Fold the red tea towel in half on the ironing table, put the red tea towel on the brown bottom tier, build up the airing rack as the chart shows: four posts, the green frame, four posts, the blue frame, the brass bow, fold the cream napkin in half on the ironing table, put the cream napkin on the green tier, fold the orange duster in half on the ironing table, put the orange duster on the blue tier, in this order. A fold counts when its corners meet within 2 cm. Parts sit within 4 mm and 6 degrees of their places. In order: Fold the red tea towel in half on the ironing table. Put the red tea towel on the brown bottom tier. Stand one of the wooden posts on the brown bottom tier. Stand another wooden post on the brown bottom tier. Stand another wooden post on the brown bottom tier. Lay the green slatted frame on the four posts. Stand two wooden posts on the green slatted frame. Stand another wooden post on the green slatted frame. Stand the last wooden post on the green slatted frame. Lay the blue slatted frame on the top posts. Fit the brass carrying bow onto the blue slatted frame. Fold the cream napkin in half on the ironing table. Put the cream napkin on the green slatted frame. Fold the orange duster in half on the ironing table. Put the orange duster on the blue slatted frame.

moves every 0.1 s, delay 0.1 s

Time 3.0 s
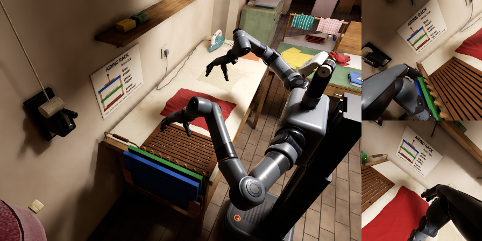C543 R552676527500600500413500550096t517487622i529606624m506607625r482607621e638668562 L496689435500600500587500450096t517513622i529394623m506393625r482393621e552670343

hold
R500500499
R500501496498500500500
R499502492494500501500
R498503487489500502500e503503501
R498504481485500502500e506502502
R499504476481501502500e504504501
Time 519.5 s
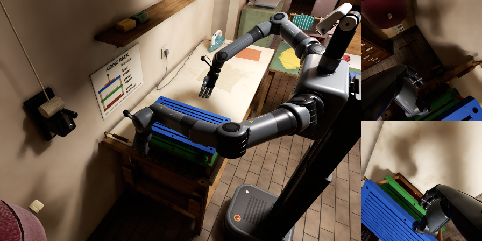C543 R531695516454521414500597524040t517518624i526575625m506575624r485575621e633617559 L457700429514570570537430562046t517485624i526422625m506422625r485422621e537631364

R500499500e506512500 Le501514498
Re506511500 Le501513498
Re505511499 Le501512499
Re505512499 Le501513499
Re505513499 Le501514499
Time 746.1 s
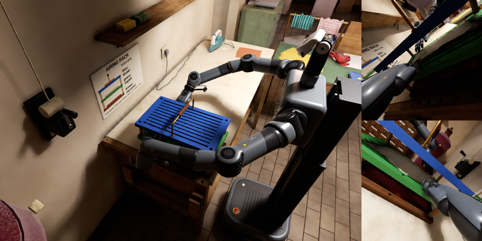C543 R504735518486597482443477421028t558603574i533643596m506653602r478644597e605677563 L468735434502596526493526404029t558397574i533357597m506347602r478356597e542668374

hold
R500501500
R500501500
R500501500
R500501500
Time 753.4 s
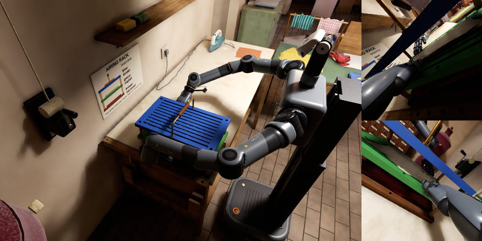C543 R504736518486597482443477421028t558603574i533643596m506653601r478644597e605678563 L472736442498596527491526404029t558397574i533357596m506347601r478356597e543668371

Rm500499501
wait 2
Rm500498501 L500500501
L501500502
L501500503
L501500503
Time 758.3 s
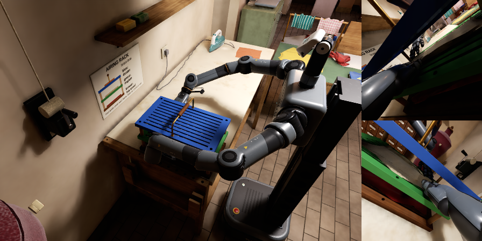C543 R499735512486597482443477421028t558603574i533643596m506653601r478644597e600677559 L475738447500595531492531405029t558397574i533358596m506347602r478356597e543670372

R500502501
R500504501
R500504500
R500503500
hold
R500501501
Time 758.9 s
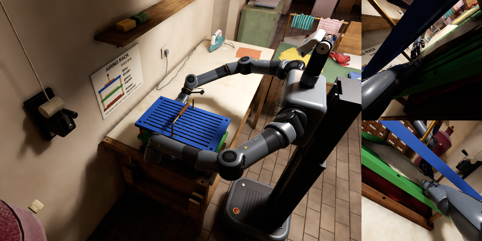C543 R499736512486597482443477421028t558603574i533643596m506653601r478644597e600678558 L475738447500595531492531405029t558397574i533358596m506347602r478356597e543670372

R501500503 Li500501501
R502500504 Lm500501500
R503500506m500500501
R503500506 Li500501502
R503500506 Lm500501501
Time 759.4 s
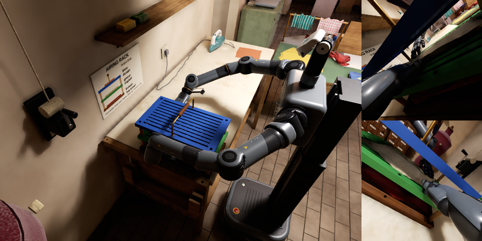C543 R500736514486597482443477421029t558603574i533643596m506654601r478644597e602678560 L475738447500595531492531405029t558397574i533357596m506347601r478356597e543670372

R503500506
R503500506
R503500505 Li500501501
R502501504
R502501504
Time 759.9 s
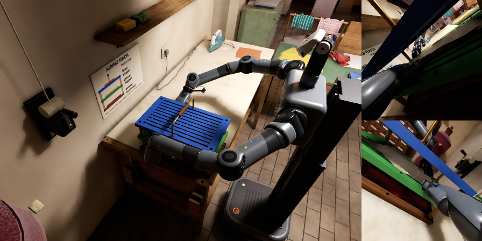C543 R502736517486597482443477421028t558603574i533643596m506653601r478644597e603678561 L475738447500595531492531405029t558397574i533357596m506347601r478356597e543670372

R502500504 Li500502501m500501502
R502500503
R501500502m500499500
hold
hold
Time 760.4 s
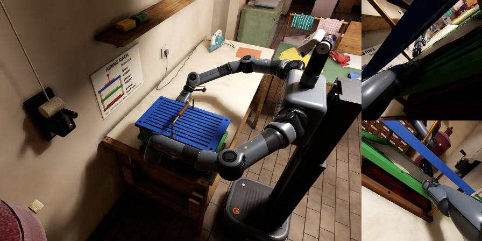C543 R503736519486597482443477421028t558603574i533643596m506653601r478644597e604678562 L475738447500595531492531405028t558397574i533358596m506347602r478356597e543670372

R500496500 Li500501502m500501501
R501491502
R504490507 Li500501502
R507492513499500501500
R508494517 Li500501501
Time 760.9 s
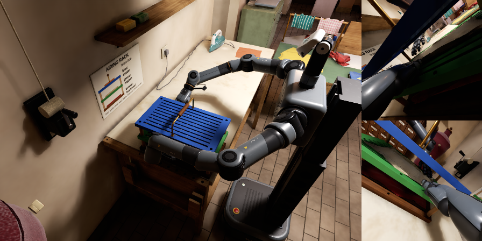C543 R503733520486597482443477421028t558603574i533643596m506652601r478644597e605676564 L475738447500595531492531405029t558397574i533358597m506347601r478356597e543670372

R509496517
R508496517
R508495517499500500500 Li500500501
R507492516499499501500
R505488515498498501500
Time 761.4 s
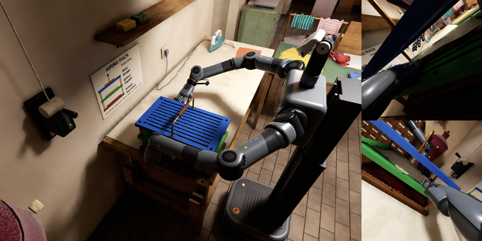C543 R508730529485597481443475422028t558603574i533643596m506652601r478644597e611675568 L475738447500595531492531405029t558397574i533357597m506347601r478356597e543670372

R503485512 Li500500499
R501484511499498500500 Li500499498
R498482508498498501500 Li500500499
R496482506498497501500 Li500501501
R494482504498497501500 Li500501501
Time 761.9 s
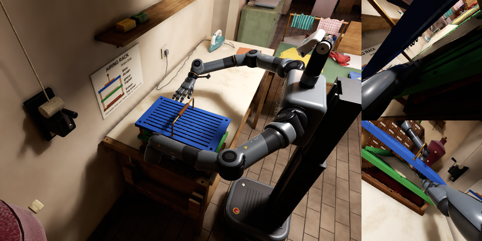C543 R509721536484596476447471420028t558603574i533643596m506652601r478644597e613672570 L475738447500595531492531405029t558397574i533357596m506347601r478356597e543670372

R492483503498497501500
R492485503498497501500
R492487503498497501500
R493491501499498501500
R495494501
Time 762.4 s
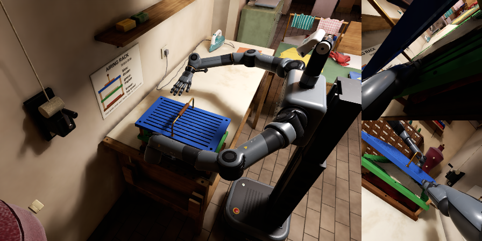C543 R506713537483595472452468419028t558603574i533643596m506652601r478644597e608671567 L475738447500595531492531405029t558397574i533357596m506347601r478356597e543670372

hold
Lm500501502
hold
R500500500
Lm500501500
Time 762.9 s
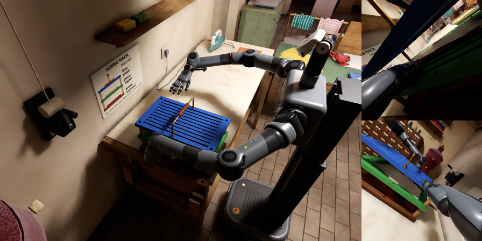C543 R504712537483595472452467418028t558603574i533643596m506652601r478644597e607670566 L475738447500595531492531405029t558397574i533357596m506346601r478356597e543670372

Lm500500499
R501500500
R503505499
R505510498501501500500
R507516497502503499500
R509520496502504498500 Lm500499498
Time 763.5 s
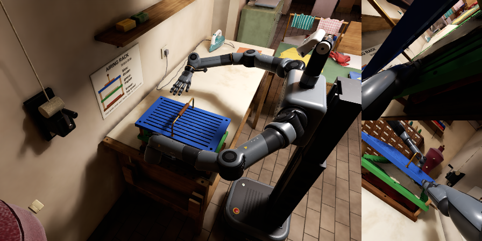C543 R506714537483595473452468418028t558603574i533643596m506652601r478644597e608671567 L475738447500595531492531405029t558397574i533357596m506347602r478356597e543670372

R509522495502504498500 Lm500499497
R507522494502504499500 Lm500499497
R503521490502503499500 Lm500499497
R499519485502502499500 Lm500498495
R496515481502502499500 Lm500497494
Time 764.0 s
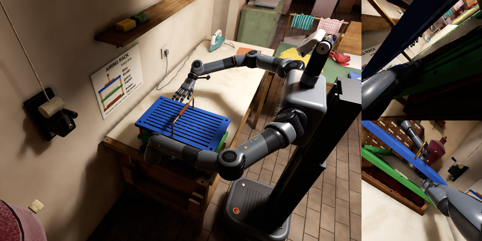C543 R509726533484596478445473421028t558603574i533643596m506652601r478644597e612674569 L475738447500595531492531405028t558397574i533357596m506347602r478356597e543670372

R494512480502502499500 Lm500496492
R492507479501501499500 Lm500500501
R490505478 Lm500501503
R490503478501500500500
R490503479 Li500500501m500502503
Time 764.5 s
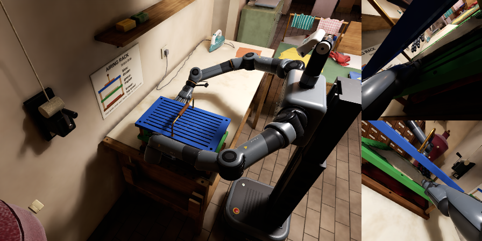C543 R505732521486597481443476422028t558603574i533643596m506652601r478644597e606676565 L475738447500595531492530405030t558397574i533357596m506345599r478356597e543670372

R491504481
R492506484500500499500
R494506489 Li500501500m500501501
R497505494 Li500499499
R499503497 Li500500499
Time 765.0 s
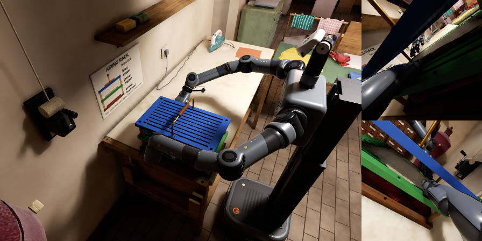C543 R501734513487597482442477422028t558603574i533643596m506652601r478644597e602677560 L475738447500595531492530405029t558397574i533357596m506346601r478356597e543670372

Li500501501
R500500500 Li500501501
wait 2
R500502500
R500503500
R500503500
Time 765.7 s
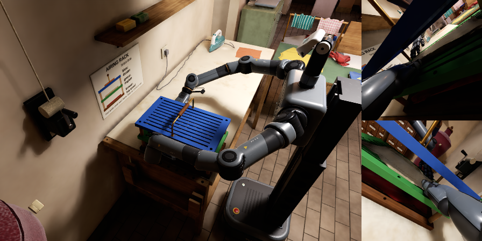C543 R500736513486597482442477422028t558603574i533643596m506652601r478644597e601678559 L475738447500595531492530405029t558397574i533357596m506347601r478356597e543670372

R500503500 Lm500501501
hold
R501501500
Rm500500501
R500501500
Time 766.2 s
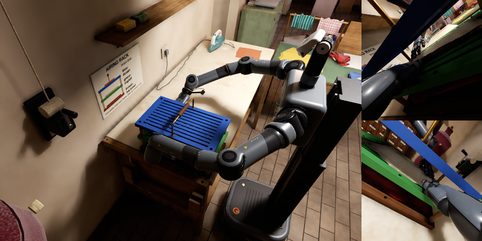C543 R500737513486597481442477422028t558603574i533643596m506653600r478644597e601678559 L475738447500595531492531405029t558397574i533357596m506347601r478356597e543670372

hold
Rm500499502
hold
Rm500498502
hold
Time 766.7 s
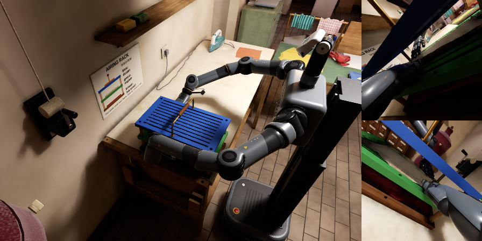C543 R500737513486597481442477422029t558603574i533643596m506654600r478644597e601678559 L475738447500595531492531405029t558397574i533357596m506347601r478356597e543670372

L500501500
hold
Rm500498502 L500501500
R501500502
R502500503
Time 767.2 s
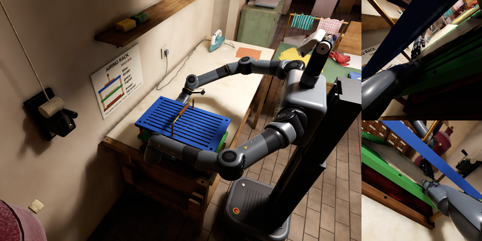C543 R500737513486597481442477422029t558603574i533643596m506653601r478644597e601678559 L475738447500595531492531405029t558397574i533357596m506347601r478356597e543670372

R502501504 Li500501501
R502501504m500498502
R502501505
R502501505
R502501504m500498503
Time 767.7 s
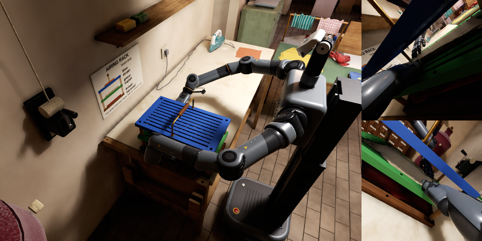C543 R502737515486597481443477422028t558603574i533643596m506653600r478644597e603678561 L475738447500595531492531405029t558397574i533357596m506347601r478356597e543670372

R501500503
R501500503m500497504 Li500501501m500502501
hold
hold
Rm500497503 Lm500500501
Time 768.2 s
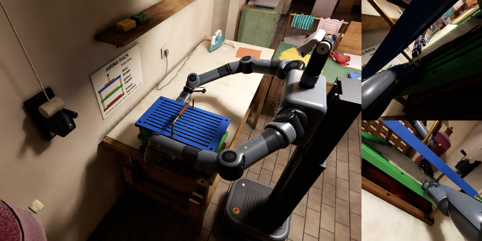C543 R502737516486597481443477422028t558603574i533643596m506653601r478644597e603678561 L475738447500595531492531405028t558397574i533357596m506348601r478356597e543670372

Lm500499500
Rm500497503 Lm500500501
Li500501501m500502502
Lm500502503
R500497500
R501492501
R503489507 Lm500502502
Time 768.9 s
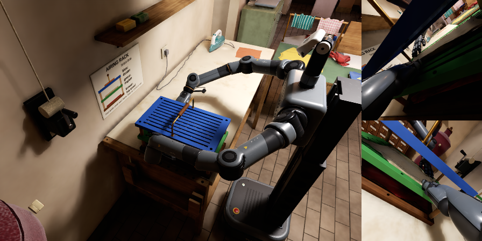C543 R502736516486597481442477422028t558603574i533643596m506652602r478644597e603678561 L475738447500595531492531405029t558397574i533358597m506347601r478356597e543670372

R506490513500500501500m500501499 Lm500503503
R508493517m500502498 L500501501
R508496519 Lm500501501
R508497519499500500500m500502498 Lm500502501
R508497518m500501499
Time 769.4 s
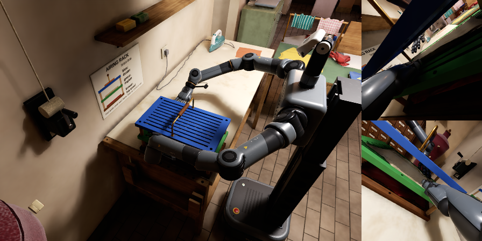C543 R506732524485597481443476422028t558603574i533643596m506652602r478644597e609676567 L475738447500595531492531405028t558397574i533358597m506347602r478356597e543671372

R507495518499499500500
R506492517 Lm500503503
R505488516499499501500 Li500500501
R503484513498498501500
R501483511498498501500
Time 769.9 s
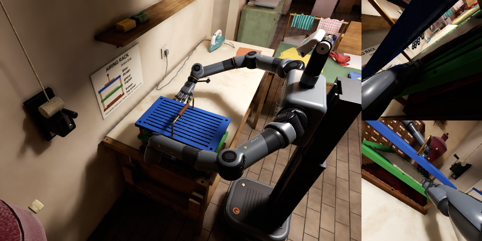C543 R509728532484597479444474421028t558603574i533643596m506653601r478644597e613674570 L475738447500595531492531405028t558397574i533357597m506348601r478356597e543671372

R498481508498498501500 Li500499499
R495481505498497501500 Li500498498
R492482504498496501500 Lm500502503
R491485504498496501500
R491487503498497501500 Lm500503504
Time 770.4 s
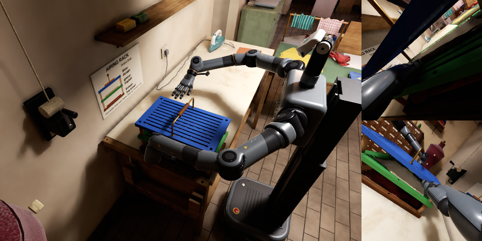C543 R508718536483595475449470419028t558603574i533643596m506653601r478644597e611672569 L475738447500595531492531405029t558397574i533356596m506348601r478356597e543671372

R493490502499498501500 Lm500502503
R495493501499499501500 Lm500501502
R497497500
Lm500501501
R500500501 Lm500503503
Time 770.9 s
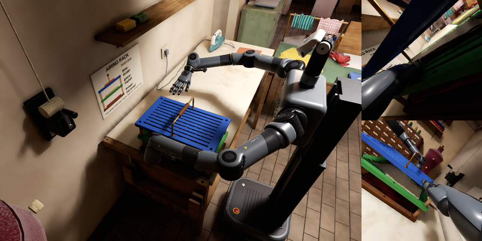C543 R505713537483594472452467419028t558603574i533643596m506653601r478644597e607671566 L475738447500595531492531405029t558397574i533356596m506347601r478356597e543671372

hold
Lm500501502
Lm500502502
Lm500501501
L499500500500501500500m500502502
L496499500501504500500
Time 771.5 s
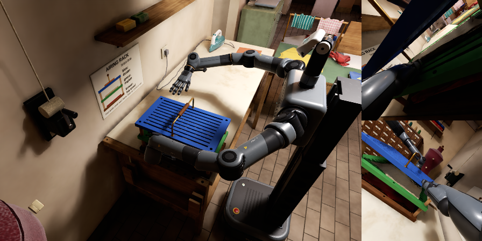C543 R505713538483594472452467419028t558603574i533643596m506653601r478644597e607671566 L475738447500595531492531405029t558397574i533356596m506347601r478356597e543671372

L493497500502507500500
L494496501503505500500m500501501
L498495502505502499500m500499499
L502496503505500499500
L503498505504500499500
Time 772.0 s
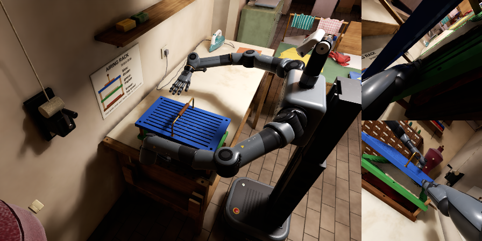C543 R504713538483594472452467419028t558603574i533643596m506653601r478644597e607671567 L473737448503593536485536408028t558397574i533356596m506348603r478356597e541673377

L503499506503500500500
L503500507502500500500
L503502506500500500500
L503503504499500500500
L502502502498500500500
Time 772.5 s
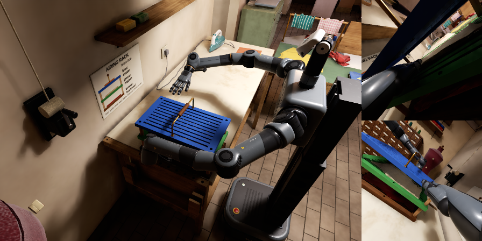C543 R504713538483594472452467419028t558603574i533643596m506653601r478644597e607671567 L474736451504591540486540410029t558397574i533356596m506347602r478356597e542675376

L501502501497500500500
L501502501497500501500
L501502501497500501500
L501502500
L500502500499500500500
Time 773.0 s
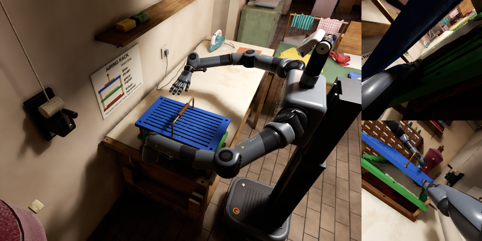C543 R504713538483594472452467419028t558603574i533643596m506653601r478644597e607671566 L475738452503593536485536408029t558397574i533356596m506347602r478356597e542674376

L500501500499500500500
hold
hold
hold
L500501500
L500502500
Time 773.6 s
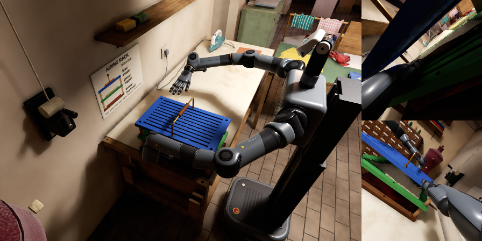C543 R505713538483594472452467419028t558603574i533643596m506653601r478644597e607671566 L475738452503594535485535407029t558397574i533356596m506347601r478356597e541674376

L500502499m500501500
L499501498
L498500497
L497500495i500499498
L497500494
